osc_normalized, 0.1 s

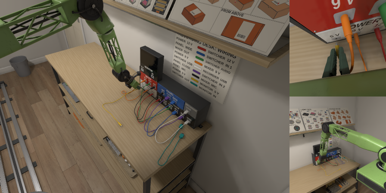R 1042 118 851, 61 1 -79, 2 -100 0, 9. Base. Camera 400 -742 1676, 48 59 -65, 78 -62 1

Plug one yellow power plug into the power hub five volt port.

[0.014, -0.002, -0.003, 0.004, 0.006, -0.006, 1.00, 0.000, 0.000, 0.000]
